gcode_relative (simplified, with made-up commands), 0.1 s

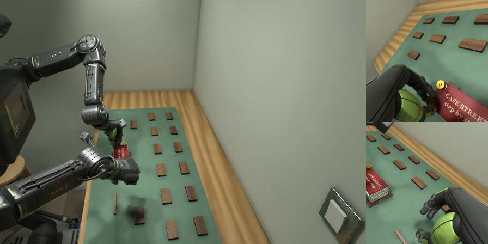R 440 -223 949, -15 31 -94, 90 43 0, 26, tips 15 26 124, 24 67 125, 6 68 125, -10 40 66, -21 39 59. L 411 43 899, 0 0 -100, -45 -89 0, 8, tips 15 -33 124, 25 -56 126, 6 -57 125, -10 -40 59, -21 -40 53. Base. Camera 482 -881 1587, 19 82 -53, 98 -19 6

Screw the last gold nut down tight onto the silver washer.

T1 G91 G1 X0.0 Y0.0 Z0.0 A0.0 B0.0 C0.0 S26.6
T2 G91 G1 X0.0 Y0.1 Z0.4 A0.0 B0.0 C-10.4 S0.0
T2 M100 (ring) 0.1 -0.6 -1.2
T2 M100 (little) -0.3 -0.6 -0.9
